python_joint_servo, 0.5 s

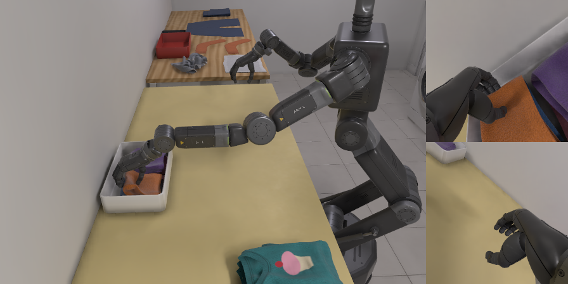R joints 39 35 -29 120 40 -89 23, 475 -157 182, 8 3 -100, 92 38 9, 50, tips 15 14 124, 21 79 125, 4 79 125, -12 80 121, -28 82 109. L joints 57 30 -2 33 20 -44 -2, 672 552 68, 16 7 -98, -91 -37 -17, 37, tips 15 -21 124, 21 -74 125, 4 -73 125, -13 -72 122, -28 -74 110. Torso joints 304. Base. Camera 55 1353 823, 30 -79 -53, -94 -34 -3
right.servo_j([0.683, 0.609, -0.505, 2.098, 0.701, -1.547, 0.409])
right.gripper.move(0.050)
right.move_thumb(0.015, 0.014, 0.124)
right.move_index(0.021, 0.079, 0.125)
right.move_middle(0.004, 0.079, 0.125)
right.move_ring(-0.012, 0.080, 0.121)
right.move_little(-0.028, 0.082, 0.109)
left.servo_j([0.994, 0.522, -0.040, 0.569, 0.352, -0.766, -0.037])
left.gripper.move(0.037)
left.move_thumb(0.015, -0.021, 0.124)
left.move_index(0.021, -0.074, 0.125)
left.move_middle(0.004, -0.073, 0.125)
left.move_ring(-0.013, -0.072, 0.122)
left.move_little(-0.028, -0.074, 0.110)
torso.move(0.304)
base.move(0.000, 0.000, 0.000)

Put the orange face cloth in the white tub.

right.move_middle(0.004, 0.080, 0.125)
left.servo_j([1.043, 0.525, -0.047, 0.530, 0.350, -0.773, -0.053])
left.gripper.move(0.034)
left.move_thumb(0.015, -0.022, 0.124)
left.move_index(0.021, -0.072, 0.126)
left.move_middle(0.004, -0.071, 0.125)
left.move_ring(-0.013, -0.071, 0.122)
